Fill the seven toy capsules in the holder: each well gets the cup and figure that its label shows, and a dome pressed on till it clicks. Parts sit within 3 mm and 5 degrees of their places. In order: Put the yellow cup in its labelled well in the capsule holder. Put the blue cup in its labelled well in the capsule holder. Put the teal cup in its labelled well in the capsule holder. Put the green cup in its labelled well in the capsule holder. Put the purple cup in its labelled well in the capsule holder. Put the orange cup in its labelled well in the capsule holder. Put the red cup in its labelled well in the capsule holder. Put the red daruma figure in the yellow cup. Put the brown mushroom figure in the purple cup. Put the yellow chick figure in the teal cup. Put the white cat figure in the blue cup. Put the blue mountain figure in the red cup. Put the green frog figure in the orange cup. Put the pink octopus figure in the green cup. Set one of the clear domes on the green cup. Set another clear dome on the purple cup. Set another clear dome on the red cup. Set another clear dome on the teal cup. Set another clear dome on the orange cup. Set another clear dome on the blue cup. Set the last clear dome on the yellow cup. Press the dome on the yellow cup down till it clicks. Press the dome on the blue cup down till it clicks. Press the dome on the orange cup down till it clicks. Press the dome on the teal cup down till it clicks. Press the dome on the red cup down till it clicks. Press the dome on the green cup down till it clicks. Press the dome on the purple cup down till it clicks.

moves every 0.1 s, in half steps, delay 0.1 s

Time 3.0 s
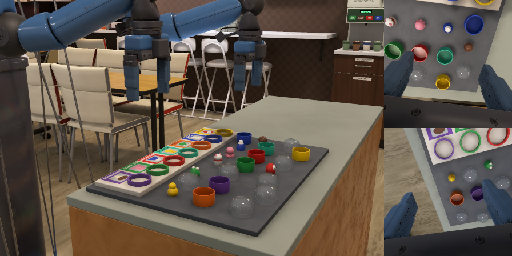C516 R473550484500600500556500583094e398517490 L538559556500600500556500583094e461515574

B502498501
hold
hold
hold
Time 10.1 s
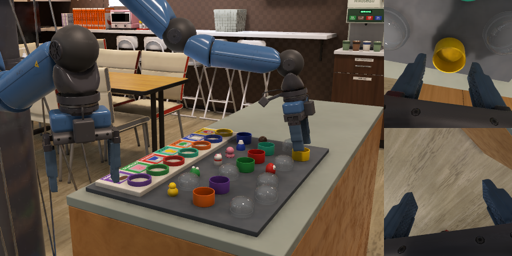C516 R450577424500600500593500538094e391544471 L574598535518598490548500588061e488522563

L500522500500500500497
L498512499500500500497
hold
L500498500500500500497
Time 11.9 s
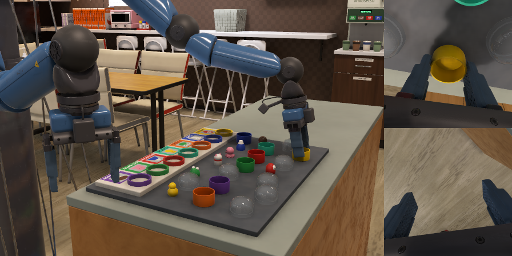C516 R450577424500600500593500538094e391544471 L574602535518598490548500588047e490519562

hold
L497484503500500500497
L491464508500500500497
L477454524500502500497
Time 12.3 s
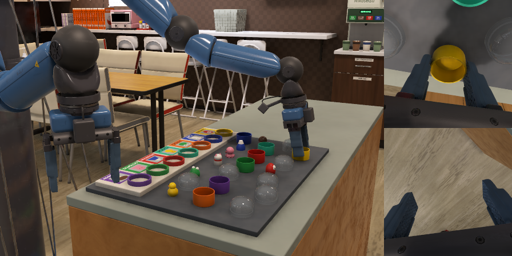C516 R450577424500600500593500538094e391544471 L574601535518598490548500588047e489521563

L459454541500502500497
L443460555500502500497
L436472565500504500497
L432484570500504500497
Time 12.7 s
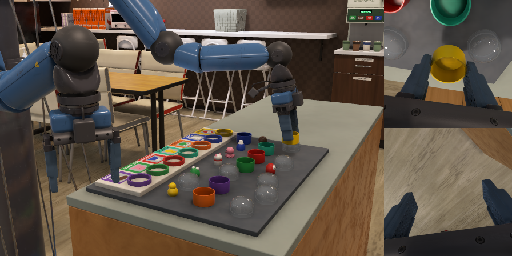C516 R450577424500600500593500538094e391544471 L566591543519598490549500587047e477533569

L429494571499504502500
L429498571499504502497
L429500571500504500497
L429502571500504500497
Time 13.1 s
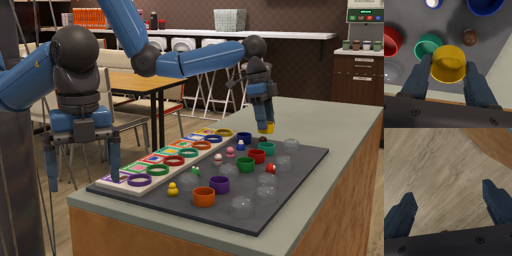C516 R450577424500600500593500538094e391544471 L551588559518598489551500586047e461542576

L429504571
L430506569501502503497
L430510569501504503497
L438516563500504500497
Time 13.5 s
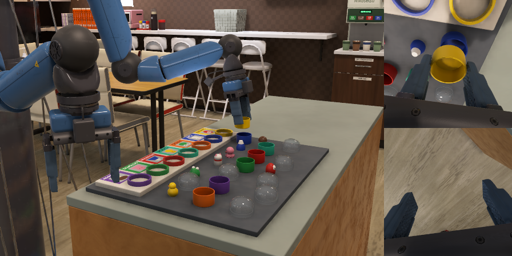C516 R450577424500600500593500538094e391544471 L535589574518598488553501585047e446548581

L452526549
L468524531
L487512514502502501497
L497504503502502501497
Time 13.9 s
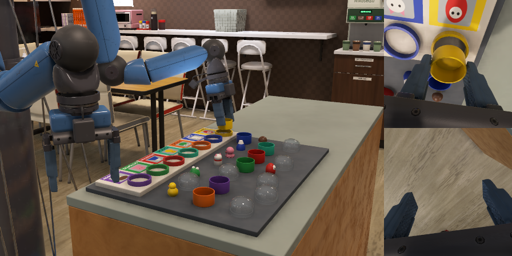C516 R450577424500600500593500538094e391544471 L524594585518598487555501584047e435549583

L501502498500500500497
L501500498500498500497
L500498500500500500497
L499498502500500500497
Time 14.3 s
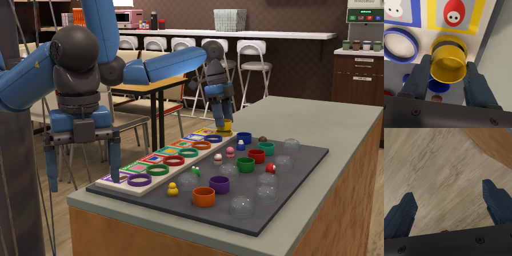C516 R450577424500600500593500538094e391544471 L524594586518598488555500583047e435549583

hold
L498502499500500500497
L499508497500500500497
L499514497
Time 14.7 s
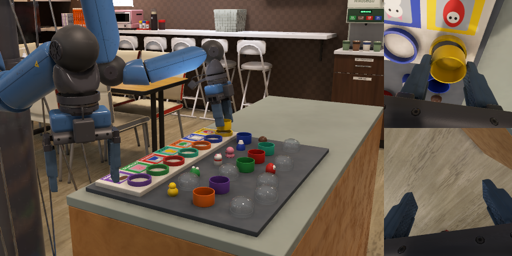C516 R450577424500600500593500538094e391544471 L523594586518598488555500583047e435550583

L500516500500500500497
L500516500500500500497
L500514500500500500512
L500508500
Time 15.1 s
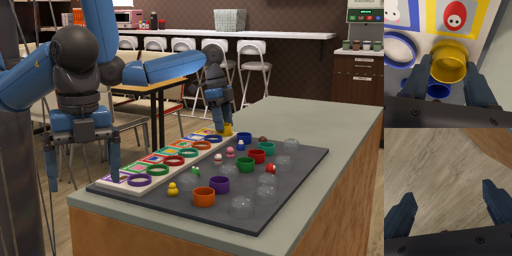C516 R450577424500600500593500538094e391544471 L523598586517598488555501583047e434550583

hold
hold
hold
hold
L503474497501500503500
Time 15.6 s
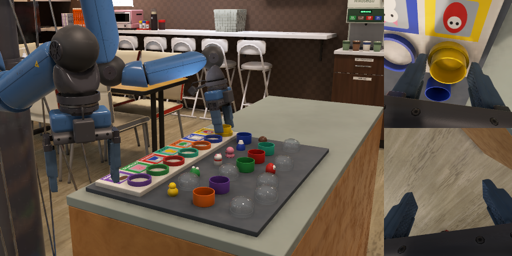C516 R450577424500600500593500538094e391544471 L524599586518598488555500583059e434550583

L511454491502500505500
L539466471508500513500
L563490452516500522500
L564508450516500522500
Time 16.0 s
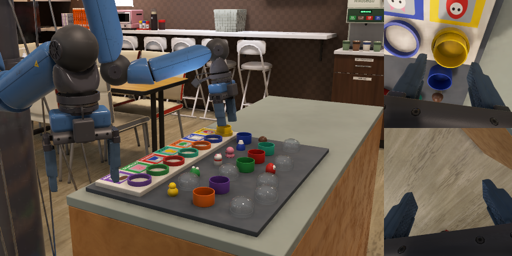C516 R450577424500600500593500538094e391544471 L527593583513599491555501583059e442549583

L549520462511500517500
L524516481506500508500
L506502496
hold
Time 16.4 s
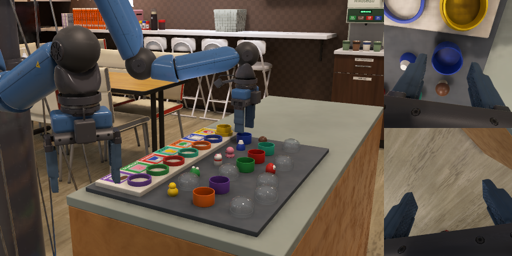C516 R451577424500600500593500538094e391544471 L538596574499600500555500584059e458544579

L497498501
hold
hold
L503502499
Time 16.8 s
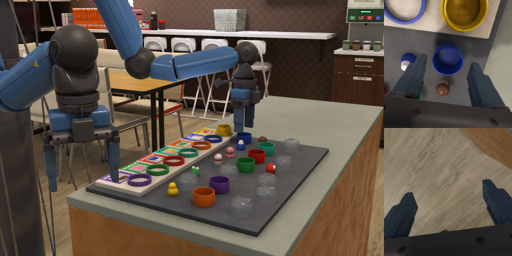C516 R450577424500600500593500538094e391544471 L538595574500600500555500584059e458544579

hold
hold
hold
L500512500
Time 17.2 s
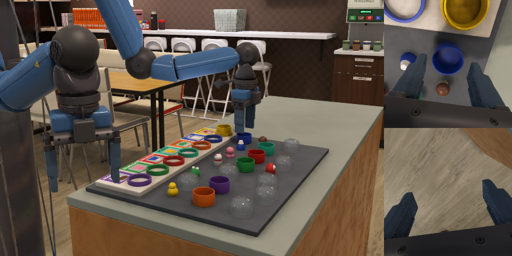C516 R450577424500600500593500538094e391544471 L538596574500600500555500583059e459544579

L500526500
L500530500500502500500
L500526500500502500497
L500516500
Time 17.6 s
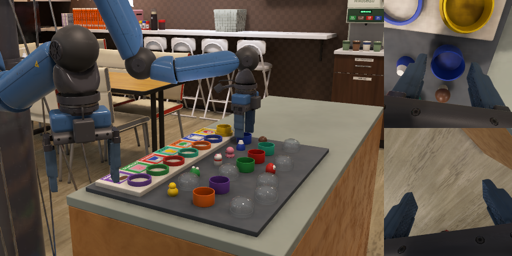C516 R450577424500600500593500538094e391544471 L538600574500600500556500583059e458544579

L500506500500500500497
hold
L498500499500500500497
hold
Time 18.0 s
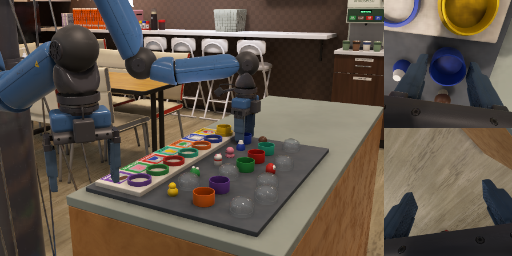C516 R450577424500600500593500538094e391544471 L538603574500600500556500583056e458544579

L500500500500500500497
hold
L500498500500500500497
hold
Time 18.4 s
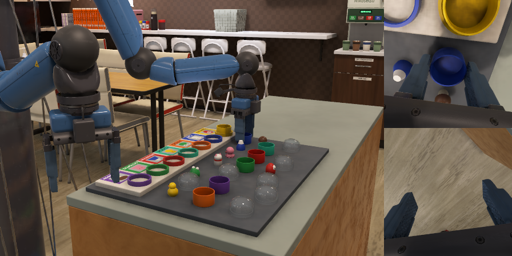C516 R450577424500600500593500538094e391544471 L538603574500600500556500583050e458544579

L499500502500500500497
hold
L500500500500500500497
L500498500500500500497
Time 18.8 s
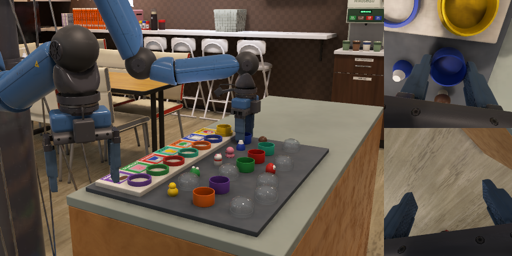C516 R450577424500600500593500538094e391544471 L538603574500600500556500583047e458544579

L498496499500500500497
L498496499500500500497
L498498499500500500497
L500498500501500498497
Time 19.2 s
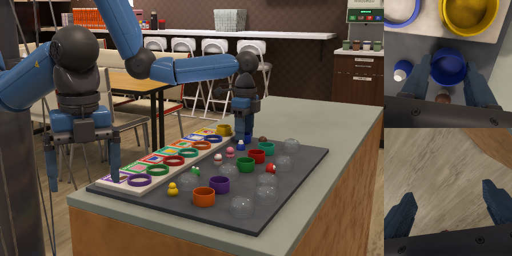C516 R450577424500600500593500538094e391544471 L538602574500600500556500583047e458544579

L499500502501500498497
L499500502500500500497
L498488499500500500497
L494466498500500500497
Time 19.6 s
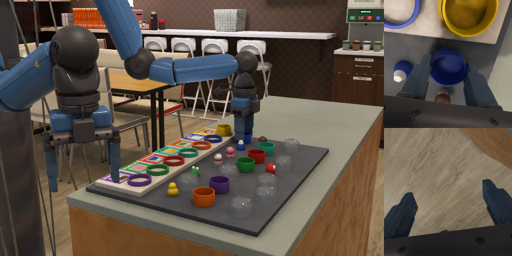C516 R450577424500600500593500538094e391544471 L538602574500600500556500583047e458544579

L476452496500500500497
L448450491500498500497
L425464485499498502497
L413484483499500502497
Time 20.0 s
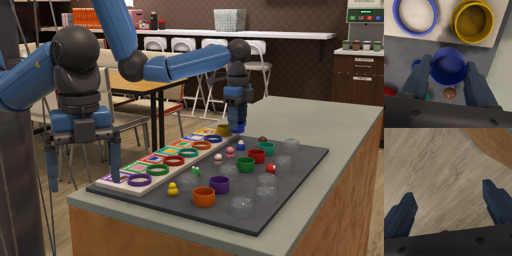C516 R450577424500600500593500538094e391544471 L530592573501600500555500583047e453546579

L419504485500500500497
L436520489
R500500500 L460520493499500502497
L482510496499500502497
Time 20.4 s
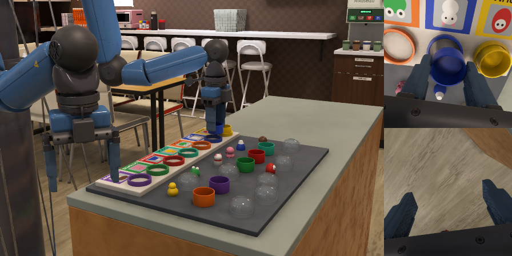C516 R450577424500600500593500538094e391544471 L514594570500600500555500583047e437549580

hold
L500500500500500500497
L500500500500500500497
L499500502500500500497
L500500500500500500497
L500506500500500500497
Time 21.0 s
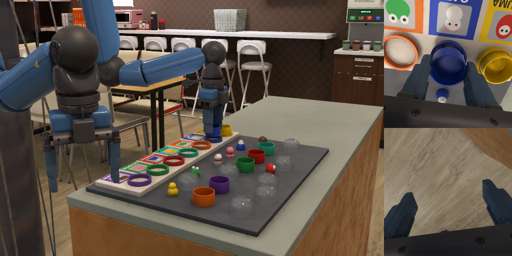C516 R450577424500600500593500538094e391544471 L513594569500600500555500584047e435549580

L500514500500500500497
L500520500500500500497
L500522500500500500512
L500514500
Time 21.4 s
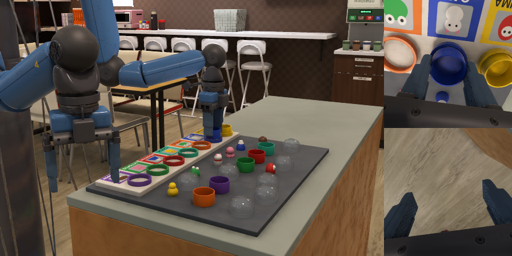C516 R450577424500600500593500538094e391544471 L513597569500600500555500584047e435550580

hold
hold
hold
hold
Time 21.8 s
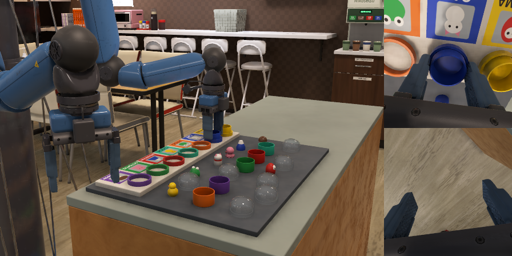C516 R450577424500600500593500538094e391544471 L513599569500600500555500584058e435550580

hold
hold
L513484492
L532470481
L555474468
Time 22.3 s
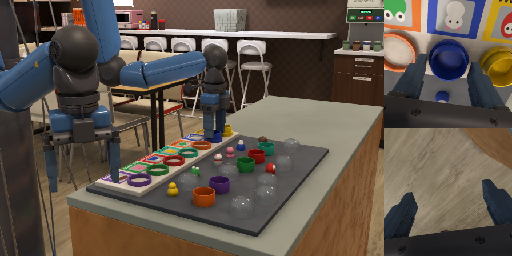C516 R450577424500600500593500538094e391544471 L515597568500600500555500584059e436549580

L574484456
L584490451
L586496451498500499500
L586500451
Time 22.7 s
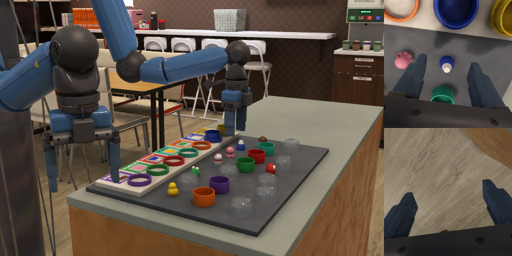C516 R450577424500600500593500538094e391544471 L532594559500600500555500584059e452546576

L582500452
L569504458
L553510467
L529508482
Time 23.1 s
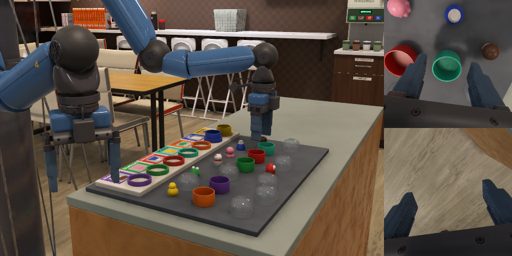C516 R450577424500600500593500538094e391544471 L549595549500600500555501584059e470537570

hold
hold
hold
hold
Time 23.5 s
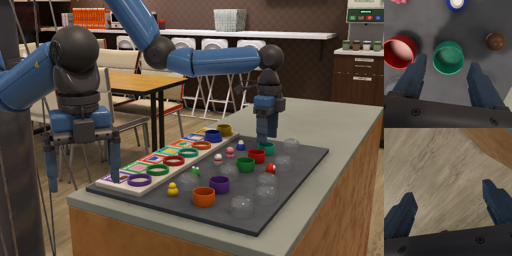C516 R450577424500600500593500538094e391544471 L551595547500600499555501584059e474535568

hold
L500502500
hold
L499500502
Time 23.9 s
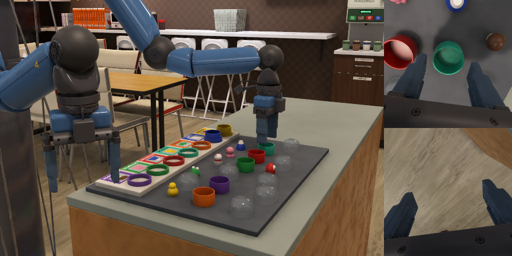C516 R450577424500600500593500538094e391544471 L551596547500600499555501584059e474535568

hold
hold
L500512500
L500526500502502501500
L499530502
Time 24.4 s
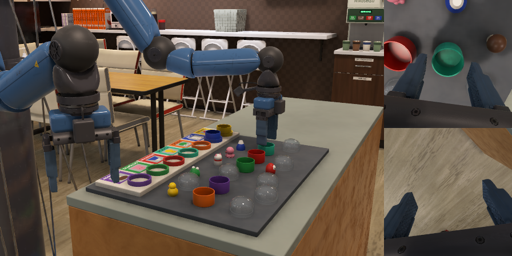C516 R450577424500600500593500538094e391544471 L551598548500600500555500583059e474535569

L500526500500500500497
L500516500500500500497
L498506499
L500500500500500500497
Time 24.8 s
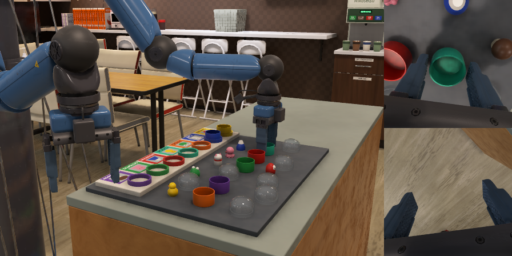C516 R450577424500600500593500538094e391544471 L551603548499600500556500583056e474534568

hold
L500500500498500499497
hold
L499498502500500500497
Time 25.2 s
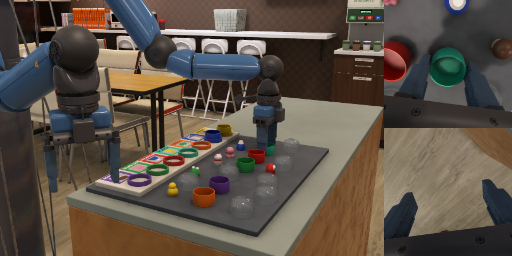C516 R450577424500600500593500538094e391544471 L551603548500600499556501583050e474534568

L500498500
L500498500501500498497
hold
L500500500500500500497
